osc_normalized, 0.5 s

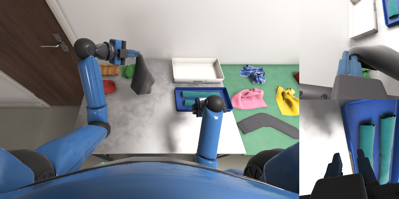R 428 -262 93, 34 1 -94, 94 2 34, 31. L 587 64 354, 49 -70 -51, -62 13 -77, 3. Base. Head 0 60. Camera 97 0 785, 50 0 -87, 0 -100 0

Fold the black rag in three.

[0.001, 0.001, 0.005, 0.000, 0.000, 0.000, 0.35, 0.177, 0.045, -0.026, 0.022, -0.033, -0.462, 1.00, 0.000, 0.000, 0.000, 0.000, 0.000]
